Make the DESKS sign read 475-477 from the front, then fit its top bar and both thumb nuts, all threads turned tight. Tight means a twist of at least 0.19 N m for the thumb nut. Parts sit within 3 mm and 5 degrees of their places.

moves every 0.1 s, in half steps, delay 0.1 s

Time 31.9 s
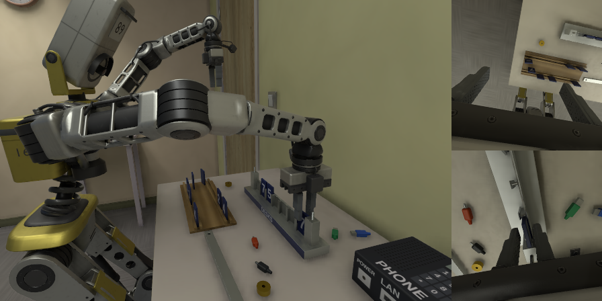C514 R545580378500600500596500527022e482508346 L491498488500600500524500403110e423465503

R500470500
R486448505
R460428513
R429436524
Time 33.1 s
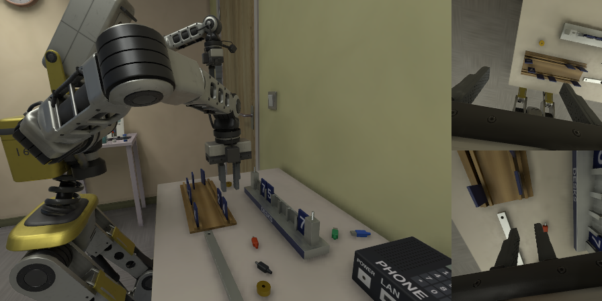C514 R496566394501600500596499528025e470492329 L491498488500600500524500403110e423465503

R400530532e511492526
R432542524e515502526
R466544512e514510521
R490534503
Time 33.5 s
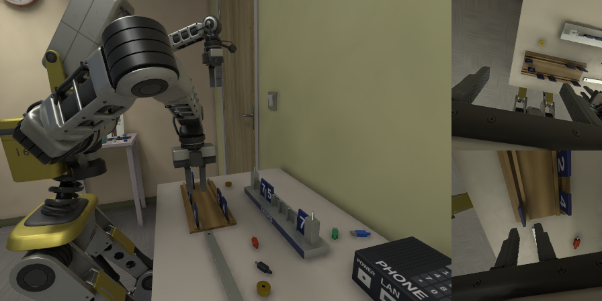C514 R475571401501600500596499528025e471490334 L490498488500600500524500403110e423465503

R500516500
hold
hold
R500514500500498500500
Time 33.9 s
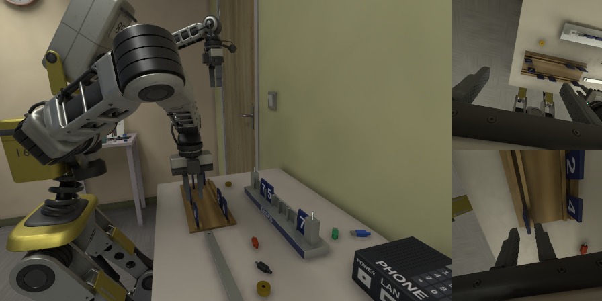C514 R474575401500600500596500528025e473491335 L491498488500600500524500403110e424465503

R502526501
R502534501
R500534500
R500526500
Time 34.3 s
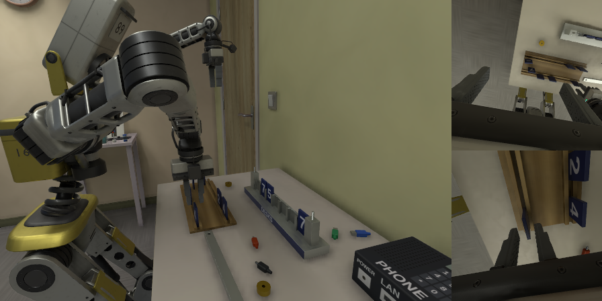C514 R474580401500600499596500529025e474493336 L491498488500600500524500403110e424465503

R500516500
R500508500
hold
hold
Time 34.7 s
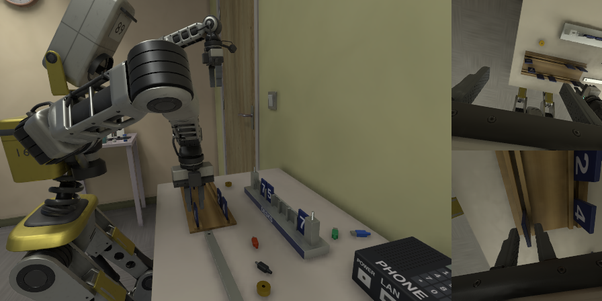C514 R474584401500600500596500529025e476496337 L491498488500600500524500403110e424465503

R500500500500500500475
hold
hold
hold
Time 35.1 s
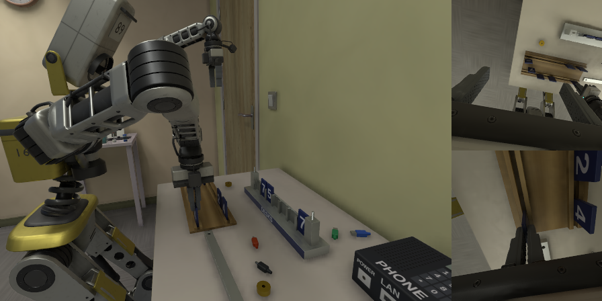C514 R474584401500600500596500529005e476496337 L491498488500600500524500403110e424465503

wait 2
R500484500
R501462498
R506430499
R517408501e473460479
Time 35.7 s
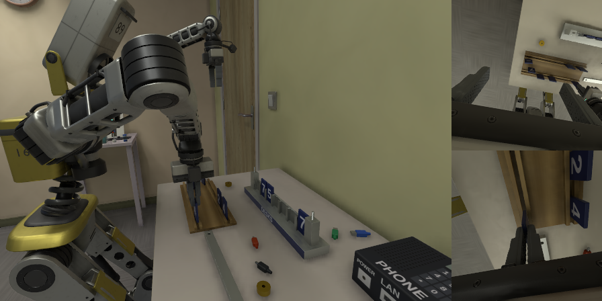C514 R474578401500600500596500529005e474494336 L491498488500600500524500403110e424465503

R550412500e478468483
R582432497e490486493
R608462497e505504506
R620488498500502500500e517514521
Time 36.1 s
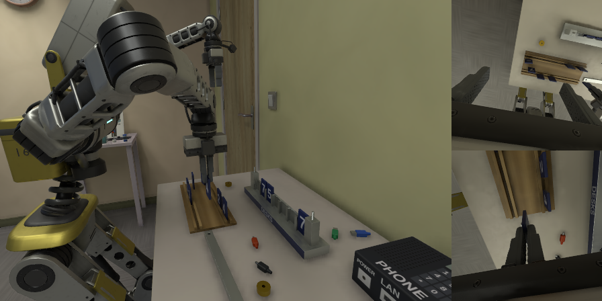C514 R487561401500600500596500529005e470488333 L491498488500600500524500403110e423465503

R622500498e523518530
R624502496e527522538
R625502497e528524546
R624504496e529526557
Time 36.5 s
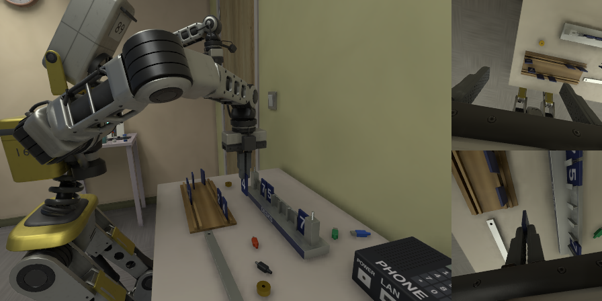C514 R513561400499600500596501528005e475492339 L491498488500600500524500403110e423465503

R612504498e527528561
R597504498500502497500e522528560
R564506498
R534510501
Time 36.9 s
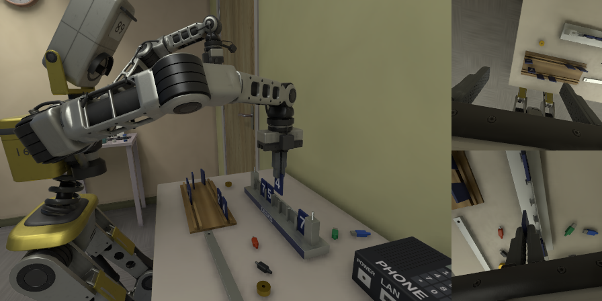C514 R536561399499600500596501527005e481498351 L491498488500600500524500403110e423465503

R514510501
R507506500
hold
hold
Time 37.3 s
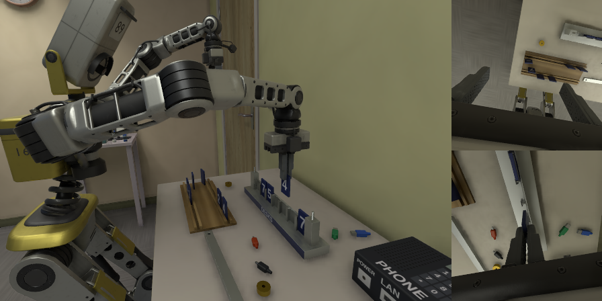C514 R539562399500600500596500527005e482500355 L491498488500600500524500403110e423465503

hold
R499518502
R498536503
R499544502
R500544500
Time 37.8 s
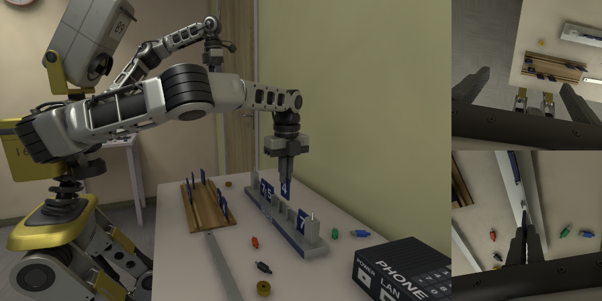C514 R538566400500600500596500527005e482502355 L491498488500600500524500403110e423465503

R500550500
R500554500
R500542500
R500526500
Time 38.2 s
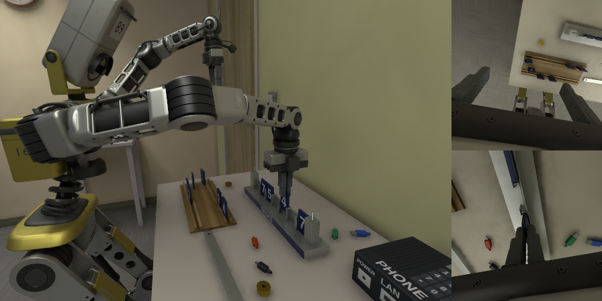C514 R538577400500600500596500527005e483507355 L491498488500600500524500403110e423465503

R500512500
hold
hold
hold
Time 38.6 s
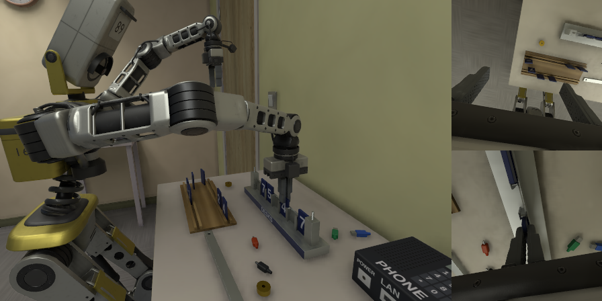C514 R538580400500600500596500527005e484508355 L490498488500600500524500403110e423465503

hold
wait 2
R500502500500500500517
hold
hold
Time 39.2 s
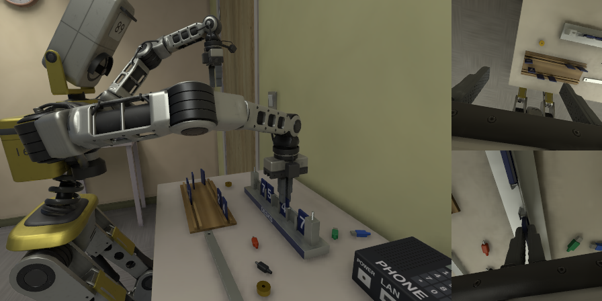C514 R538580400500600500596500527021e484508355 L490498488500600500524500403110e423465503

hold
hold
R500488500
R500468500
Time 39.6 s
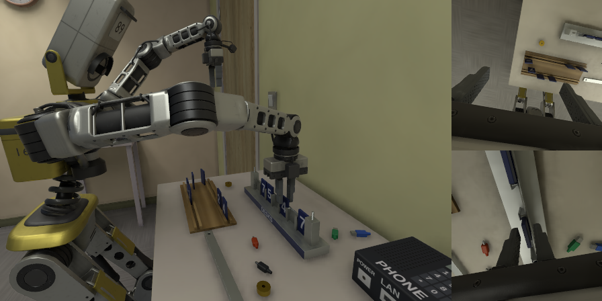C514 R538580400500600500596500527022e484509355 L491498488500600500524500403110e423465503

R483444502
R458426509500500500503
R424438515e477442460
R391470521e475450453
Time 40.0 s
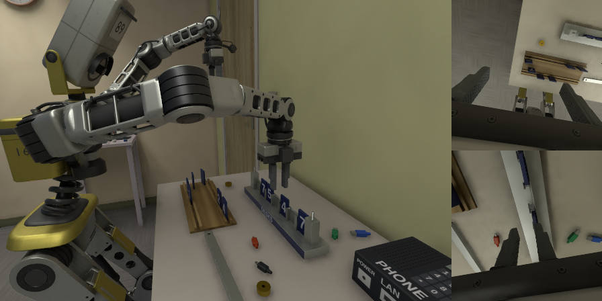C514 R532568401501600500596499527025e482502352 L491498488500600500524500403110e423465503

R373494524e477462457
R368502525500502503500e480468467
R380514522
R403534519
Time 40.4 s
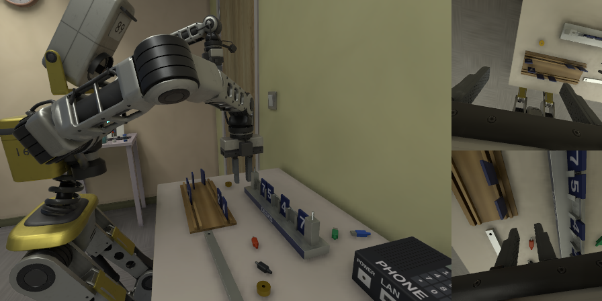C514 R506566406500600500596500527025e477493343 L491498488500600500524500403110e423465503

R440546512
R475544506
R494528501
R500512500
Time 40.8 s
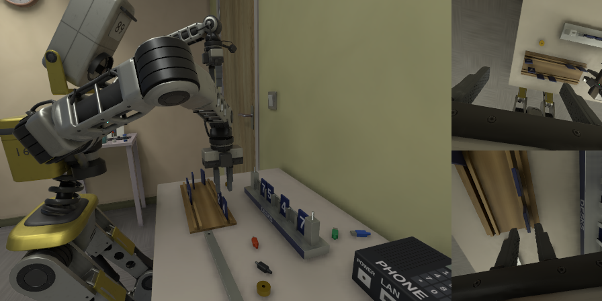C514 R495574408500600500597500526025e477493343 L491498488500600500524500403110e423465504

hold
hold
R500502500
R500512500500502500500
R502524501
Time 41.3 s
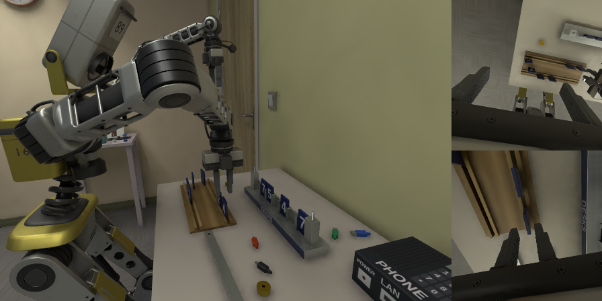C514 R495576408500600500597500526025e477494343 L491498488500600500524500403110e423465503

R502534501
R500536500
R500528500
R502516501
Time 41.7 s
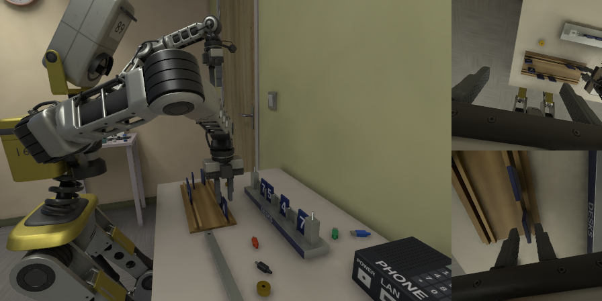C514 R495583408499600500597501525025e479497344 L491498488500600500524500403110e423465504

R500508500
hold
hold
R500498500500500500475
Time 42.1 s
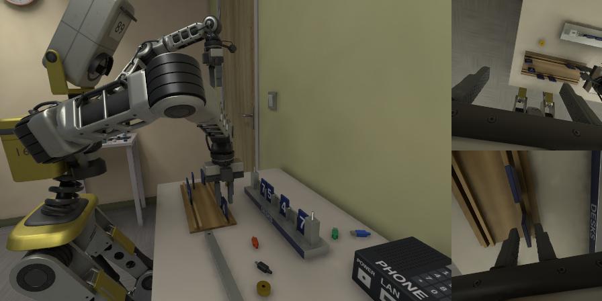C514 R495584408500600500597500525025e479499345 L491498488500600500524500403110e423465503

hold
hold
hold
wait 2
R500480500
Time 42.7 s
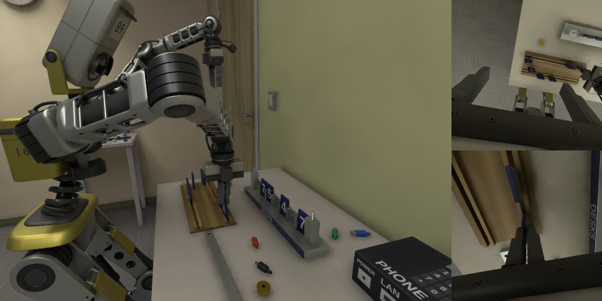C514 R495584408500600500597500526005e479499345 L491498488500600500524500403110e423465503

R502456501e489474494
R508420509e484460498
R519398522e486458509
R544412551e500472543
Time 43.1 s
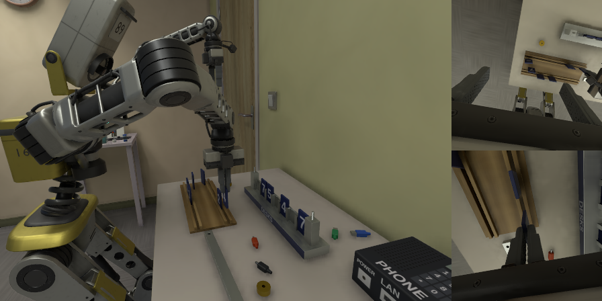C514 R496571409500600500597500525005e477494344 L491498488500600500524500403110e423465503

R569444578500498500500e515494582 L500500500
R586476595
R588494599
R581502589
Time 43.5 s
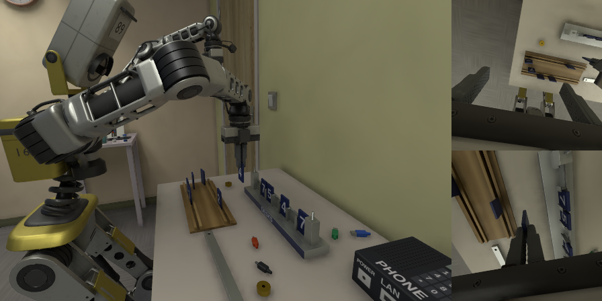C514 R511561426499600500596501526005e480492359 L491498488500600500524500403110e423465503

R570504576500498497500
R552506557
R532510537
R518510519
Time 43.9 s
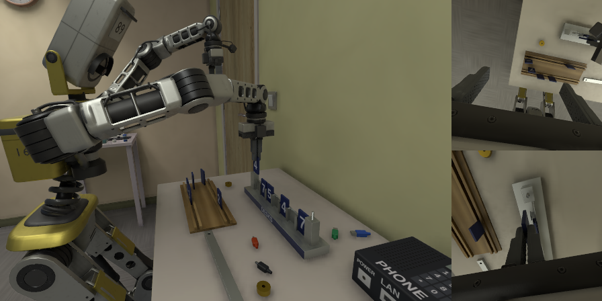C514 R524561441499600500596501527005e480501383 L491498488500600500524500403110e423465503

R510506507
hold
hold
R500504500
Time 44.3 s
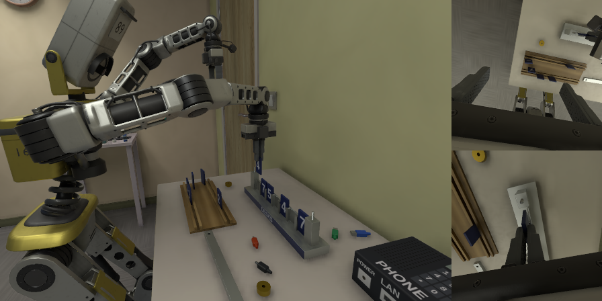C514 R526562443500600500596500527005e479504388 L490498488500600500524500403110e423465503

R500518500
R500536500
R501544498
R501546498
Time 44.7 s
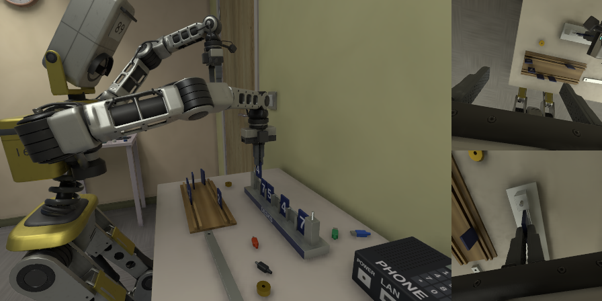C514 R526567443500600500596500527005e480505388 L490498488500600500524500403110e423465503

R500548500
R500552500
R500542500
R500528500
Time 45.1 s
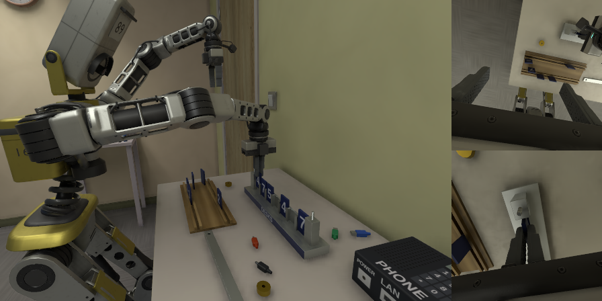C514 R526578443500600500596500527005e481511388 L491498488500600500524500403110e423465503

R500512500
hold
hold
hold
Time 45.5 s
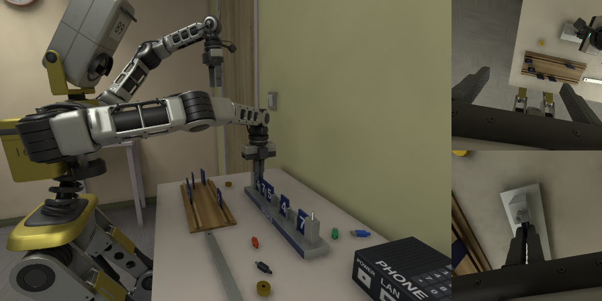C514 R526580443500600500596500527005e481513388 L490498488500600500524500403110e423465503

hold
hold
hold
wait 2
R500502500500500500517 L513500520
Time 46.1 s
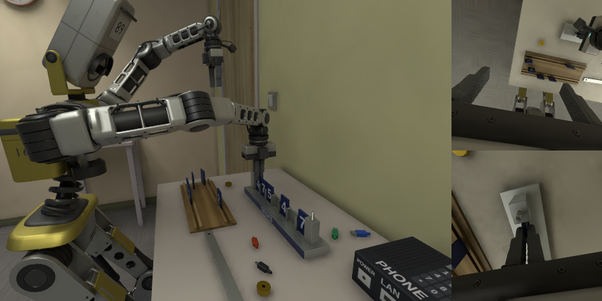C514 R526580443500600500596500527005e481513388 L490498488500600500524500403110e423465503

R500500500 L523500540
R500486500 L526502545
R499464502 L522500537
R486438509502498501500 L511500521
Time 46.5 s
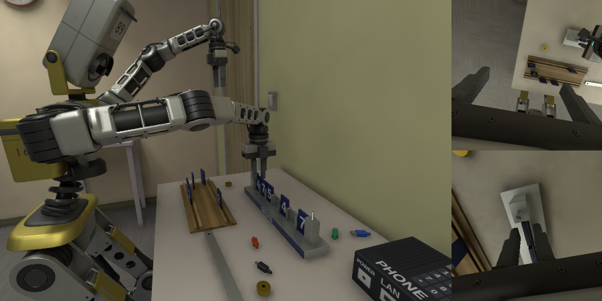C514 R526578443500600500596500527022e481512388 L495498495500600500524500403110e427467503

R467424520
R437446537500496500500e490450500
R410478555500494500503e487460510
R396498564500492500500
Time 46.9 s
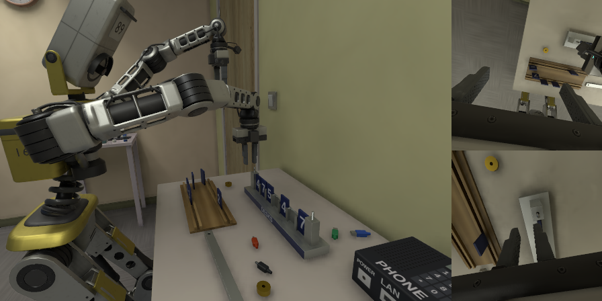C514 R516566449500600500596500530022e480503387 L496498497500600500524500403110e428468503

R395500566500492500500
R394500563500492500500
R396498564500494500500
R396500564500494500500
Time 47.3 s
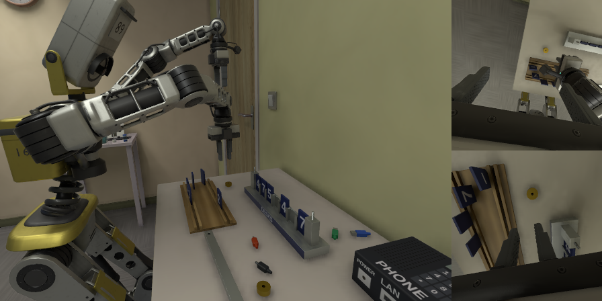C514 R494566463501600500594499535025e476498393 L496498497500600500524500403110e428468503

R400504562500492503500
R420524549500494503500
R446544532500496500500
R475544516
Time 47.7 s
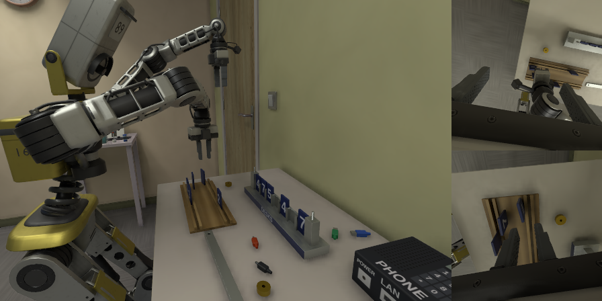C514 R476568474500600500592500539025e470498403 L496498497500600500524500403110e428468503

R492534507
R500518500
R501506498
hold
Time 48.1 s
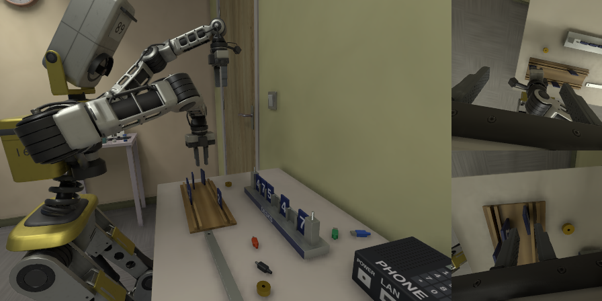C514 R473575476500600500592500540025e469501406 L496498497500600500524500403110e428468503

hold
R500512500
R499526502500498500500
R499536502e499514504
R500534500e499512504
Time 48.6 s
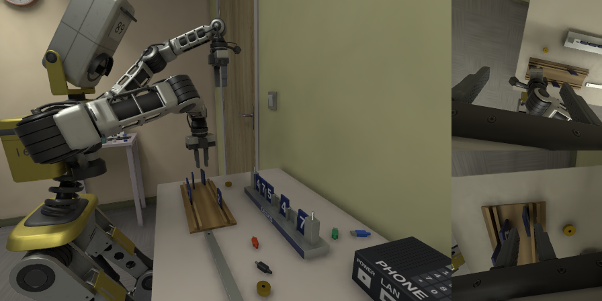C514 R473578476500600500592500540025e470503407 L496498497500600500524500403110e428468503

R500526500e499512504
R500518500e500510503
Re500502500
hold
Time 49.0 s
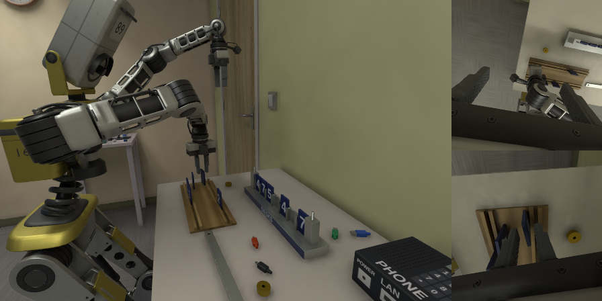C514 R473584476500600500591500541025e469506408 L496498497500600500524500403110e428469503

hold
R500500500500500500475
hold
hold
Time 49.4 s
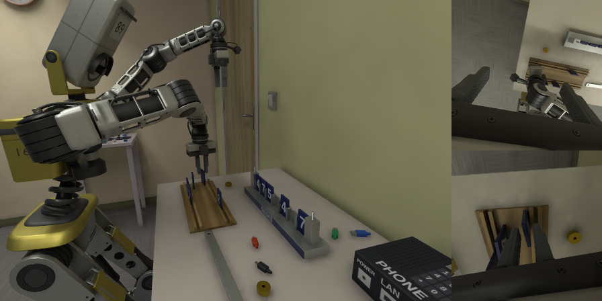C514 R473584476500600500591500541005e469505408 L496498497500600500524500403110e428468503

hold
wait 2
R500480500
R502454501500502500500
R506418495500508500500
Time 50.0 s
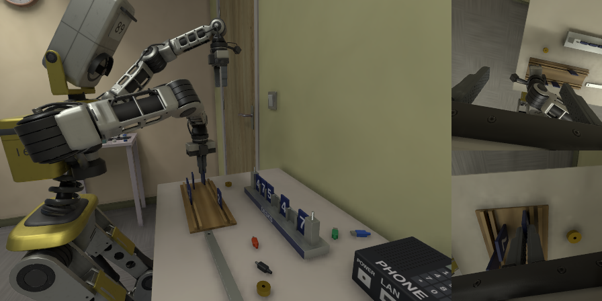C514 R473583476500600500591500541005e469505407 L496498497500600500524500403110e428468503

R515396484500520500500
R536412462500554500500
R558446441499588502500
R570476428500604503500
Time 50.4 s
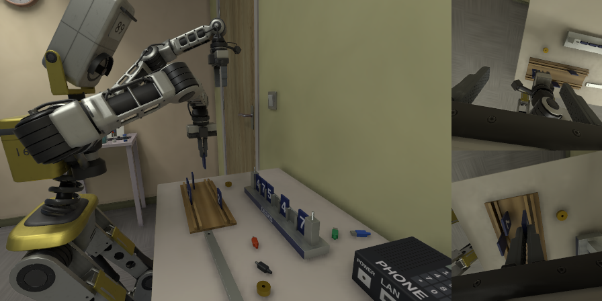C514 R476564472501600500598499521005e470494401 L496498497500600500524500403110e428468503

R572492424500608500500e516470439
R571500423499608502500e511474446
R572502424499608502500e509480449
R574502426500610500500
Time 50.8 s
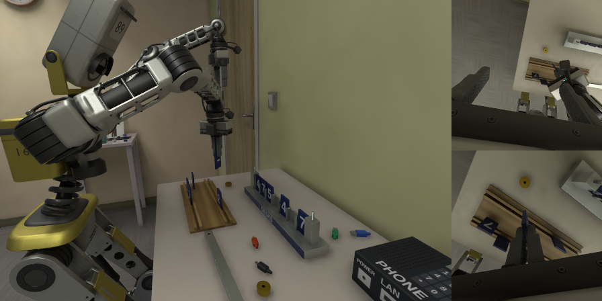C514 R492561456500600500584500446005e474488388 L496498497500600500524500403110e428468503

R572500424498610499500
R572498424498608499500
R571500426500608500500e518514451
R571500426500610500500e523526447
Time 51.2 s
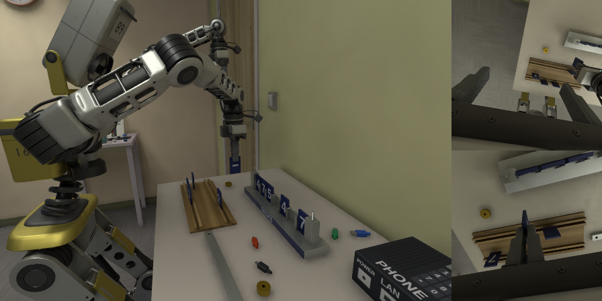C514 R507561440500600500518500402005e475485378 L496498497500600500524500403110e428468503

R574502423499610502500e519528452
R574500426499610502500e515526461
R571502426500606500500e513524470
R562500434498596499500e511528473
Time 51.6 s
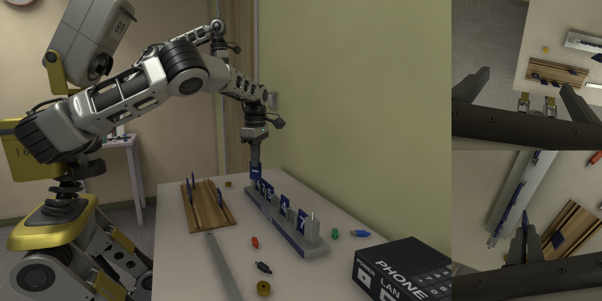C514 R523561423499600500440500420005e479491368 L496498497500600500524500403110e428468503

R552500444498582499500e510526480
R536506462500554500500e506514492
R520508480500528500500e503508500
R508508493500512500500
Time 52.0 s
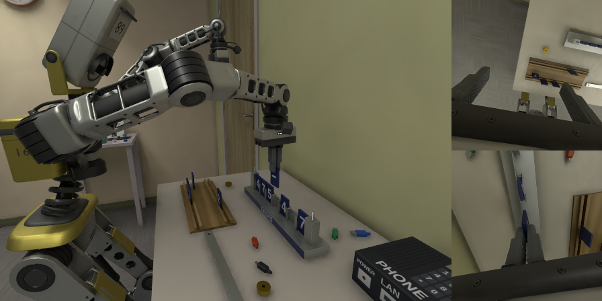C514 R534561411500600501406500467005e481495364 L496498497500600500524500403110e428468503

R503502500500506500500
R501500498
hold
hold
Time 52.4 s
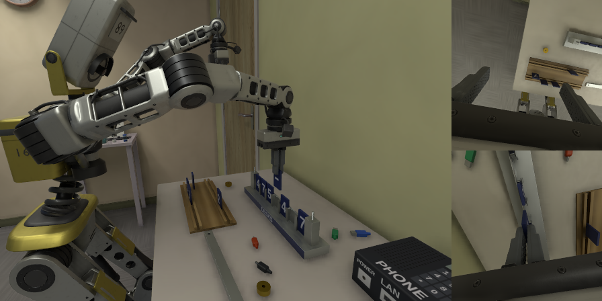C514 R535563410500600500404500473005e481496364 L496498497500600500524500403110e428469503

hold
R499516502
R499534502
R500546500
R501546498
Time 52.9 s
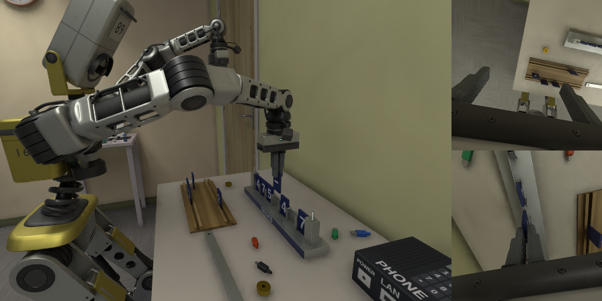C514 R535566410500600500404500473005e482498364 L496498497500600500524500403110e428469503

R500550500e510532497
R500552500e508536493
R500542500
R500526500
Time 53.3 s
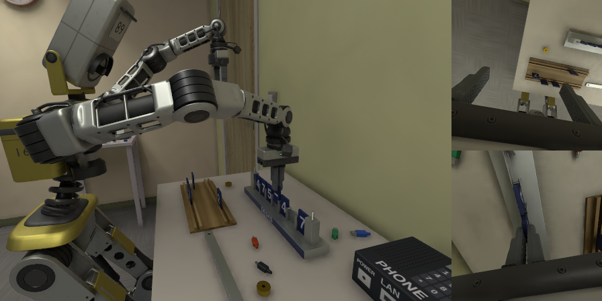C514 R535577410500600500404500473005e483504363 L496498497500600500524500403110e428468503

R500512500
hold
hold
hold
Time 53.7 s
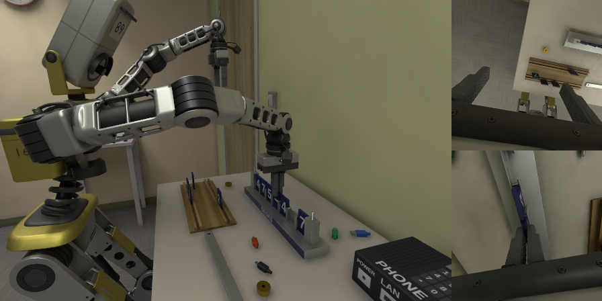C514 R535580410500600500404500473005e484506363 L496498497500600500524500403110e428468503

R500500500
hold
hold
hold
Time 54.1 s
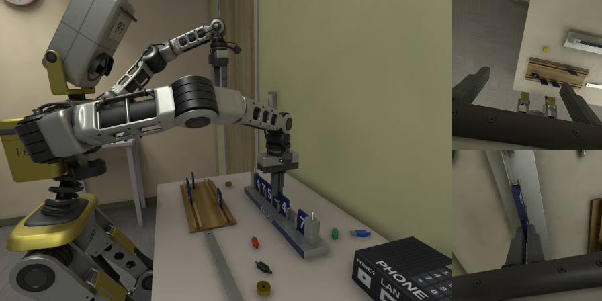C514 R535580410500600500404500473005e484506363 L496498497500600500524500403110e428468503

R500500500500500500517
hold
hold
hold
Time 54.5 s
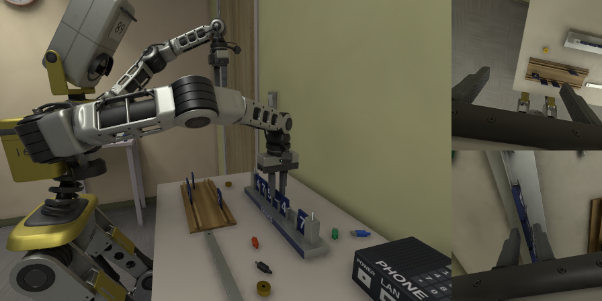C514 R535580410500600500404500473022e484506363 L496498497500600500524500403110e428468503

hold
R500486500
R499466502500498500500
R490438510500486500500
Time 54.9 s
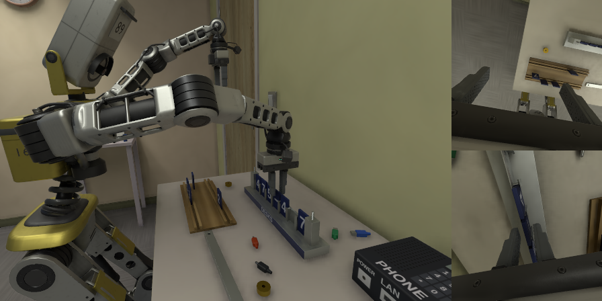C514 R535578410500600500404500473022e484505363 L496498497500600500524500403110e428468503

R475416519500470500500
R451434538500440500500
R428472556500412500500
R416496564498396499500
